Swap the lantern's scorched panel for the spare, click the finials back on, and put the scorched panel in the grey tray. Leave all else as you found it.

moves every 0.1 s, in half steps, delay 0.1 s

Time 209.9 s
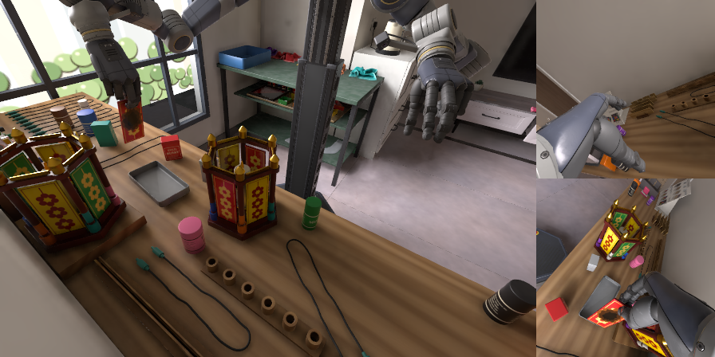C540 R417569400481597517572526435000t515539623i524550625m506551625r490543556l478542551e429541471 L574556352491591459519542589096t515513623i524394624m507394625r490460566l479461560e644546442

hold
hold
hold
R504528498
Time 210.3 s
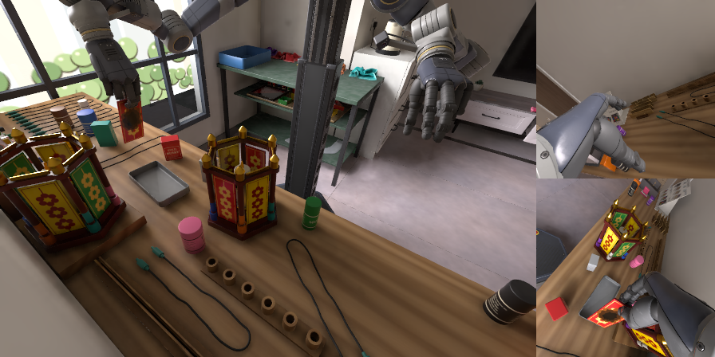C540 R418568400481597517572526435000t515539623i524550625m506551625r490543556l478542551e429541472 L574556353491591458519542589096t515513623i524394624m507394625r490460566l479461560e644546442

R508560494
R506586498
R502596502
R498592508
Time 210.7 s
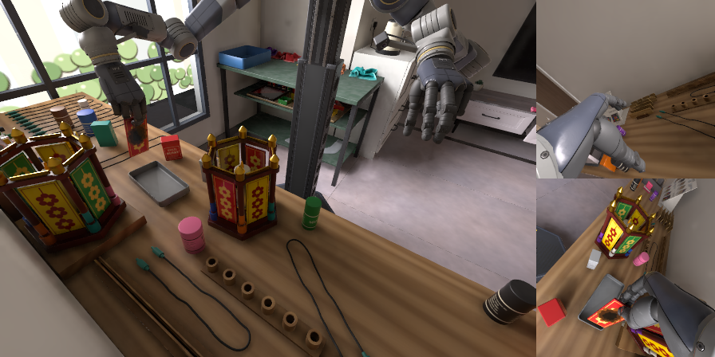C540 R418582399481597518572526435000t515539623i524550625m506551625r490543556l478542551e432546473 L574556352491591459519542589096t515513623i524394624m507394625r490460566l479461560e644546442

R493576512
R492556510
R494538506
R498520504
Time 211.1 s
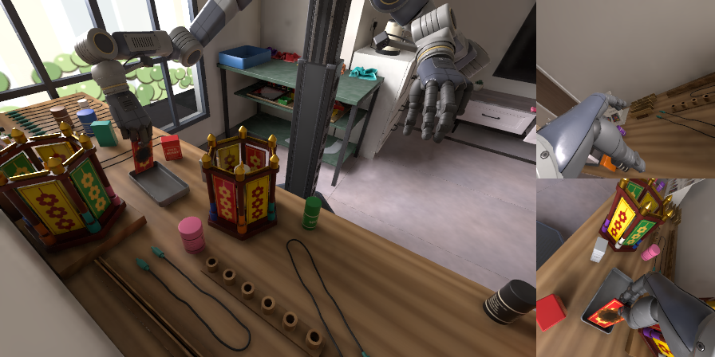C540 R417598401481597518572526435000t515539623i524550625m506551625r490543556l478542551e435552475 L574556352491591459519542589096t515513623i524394624m507394625r490460566l479461560e644546442

hold
hold
R500502498t506541476i492475485m498478485
R502504492t501515495i497491496m499492496
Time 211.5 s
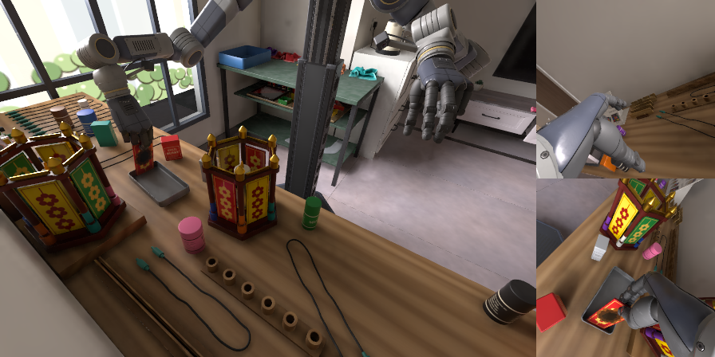C540 R417599401481597517572526435000t515539623i524550625m506551625r490543556l478542551e436553475 L574556352491591459519542589096t515513623i524394624m507394625r490460566l479461560e644546442

R511510486t500499500i500501500m500501500
R519520483t500498500i500502500m500502500
R525530481t500497499i500503499m500503499
R529538479t500497499i500503499m500503499
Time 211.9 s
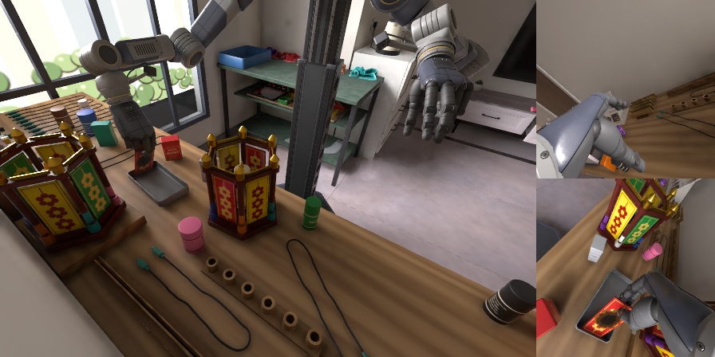C540 R420603397481597518572526435003t515536624i524553626m506553626r490543556l478542551e437553473 L574556352491591459519542589096t515513623i524394624m507394625r490460566l479461560e644546442

R527542477t500489500i501514499m500514499r500498504l501498502
R527546479t500483501i500520500m500519500r500499503l500499503
R523550483t500488501i500515501m500515501r500498506l500498506
R519552487r500499504
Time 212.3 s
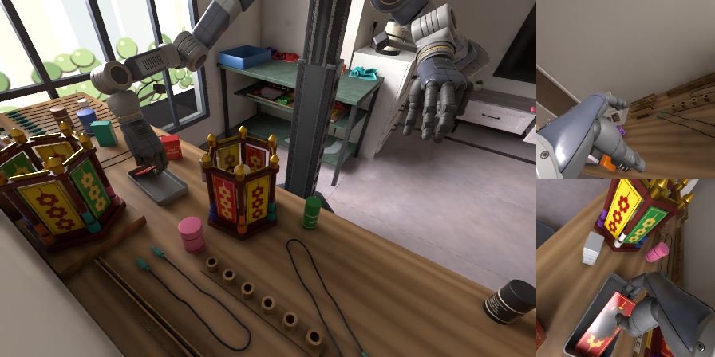C540 R426613392481597518572526435032t515523624i524570625m506570625r490541559l478540554e441554469 L574556352491591459519542589096t515513623i524394624m507394625r490460566l479461560e644546442

R512546491l500500503
R510540492r500500502l501500502
R508534494r500500502
R506526496r500500502
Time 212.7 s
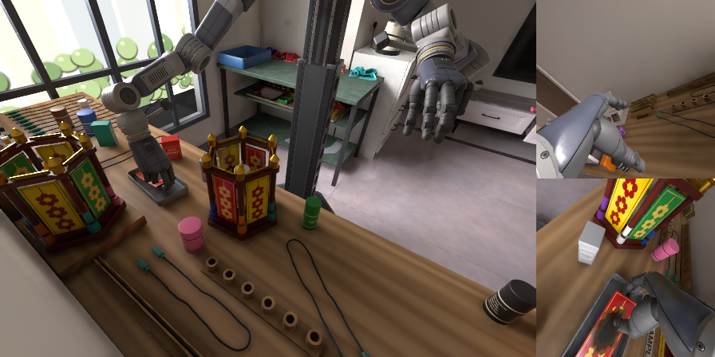C540 R428623390481597518572526435039t515520624i524573626m506573626r490540563l479539558e444555465 L574556352491591459519542589096t515513623i524394624m507394625r490460566l479461560e644546442

R508514494r500500502l500500501
R510502494r500500502
R508492496
R506484498e492494500
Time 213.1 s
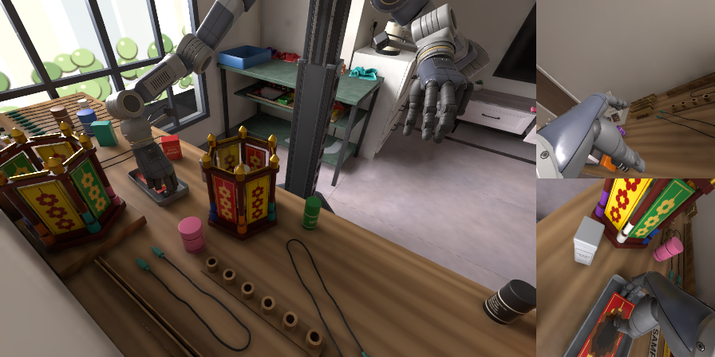C540 R430626388481597517572526435039t515520624i524573626m506573626r490540566l479539559e446554463 L574556352491591459519542589096t515513623i524394624m507394625r490460566l479461560e644546442

R504468500
R502454500
R502444502
R502434502
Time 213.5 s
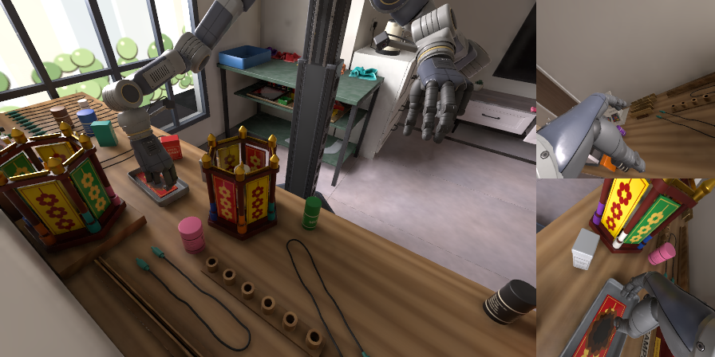C540 R431618387481597517572526435039t515520624i524573626m506573626r490540566l479539559e444554465 L574556352491591459519542589096t515513623i524394624m507394625r490460566l479461560e644546442

R500416502
R498398504
R493392516
R485398533
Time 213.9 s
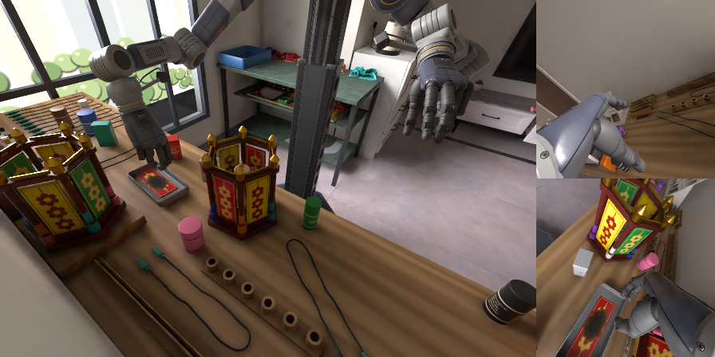C540 R431599388481597517572526435039t515520624i524573626m506573626r490540566l479539559e440552466 L574556352491591459519542589096t515513623i524394624m507394625r490460566l479461560e644546442

R472414555e469488531
R463434574e468496545
R456450586e474504553
R454462588e480506553
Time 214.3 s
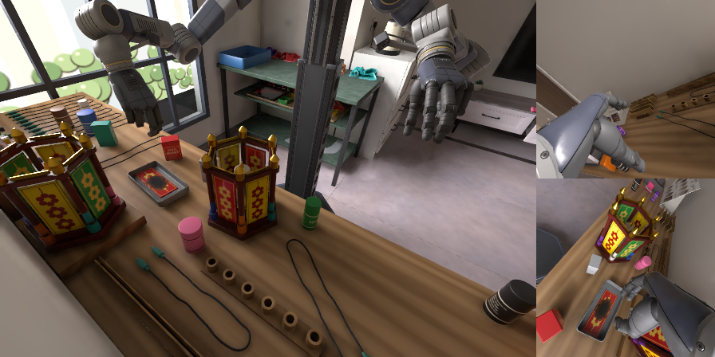C540 R424582400480597517572526435039t515520624i524573626m506573626r490540566l479539559e434550473 L574556352491591459519542589096t515513623i524394624m507394625r490460566l479461560e644546442

R461474574
R474482553
R487492527
hold
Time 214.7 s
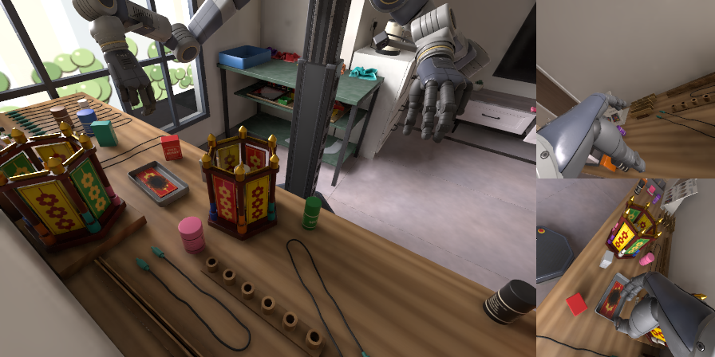C540 R417576414481597517572525435039t515520624i524573626m506573626r490540566l479539559e431551483 L574556352491591459519542589096t515513623i524394624m507394625r490460566l479461560e644546442

hold
hold
hold
hold
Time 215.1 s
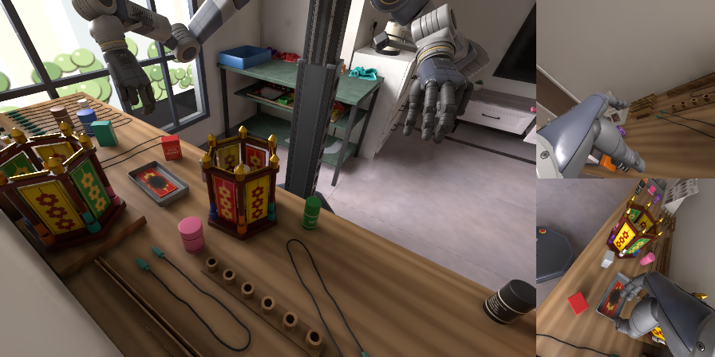C540 R417576414481597517572526435039t515520624i524573626m506573626r490540566l479539559e431551484 L574556352491591459519542589096t515513623i524394624m507394625r490460566l479461560e644546442

hold
hold
hold
hold
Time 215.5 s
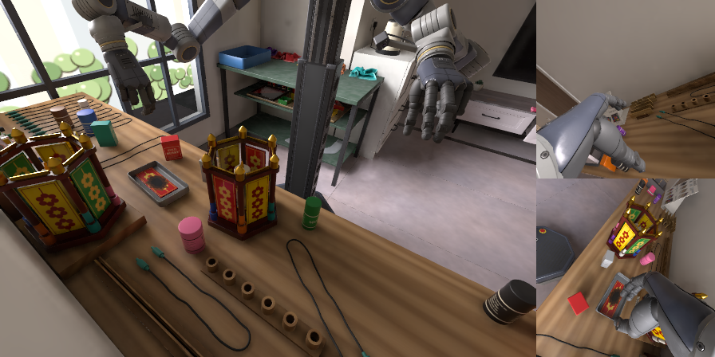C540 R417576414481597517572526435039t515520624i524573626m506573626r490540566l479539559e431551484 L574556352491591459519542589096t515513623i524394624m507394625r490460566l479461560e644546442

hold
hold
hold
hold
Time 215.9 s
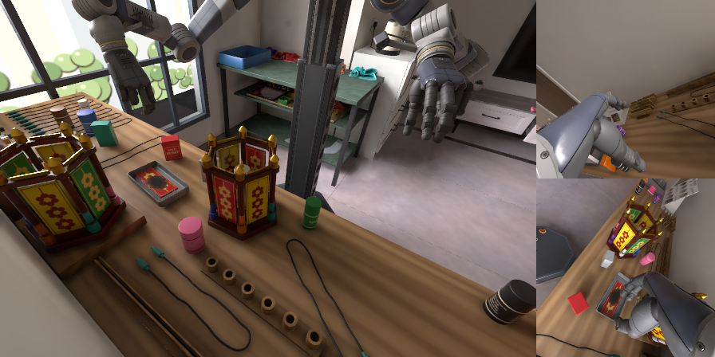C540 R417576414481597517572526435039t515520624i524573626m506573626r490540566l479539559e431551484 L574556352491591459519542589096t515513623i524394624m507394625r490460566l479461560e644546442

done
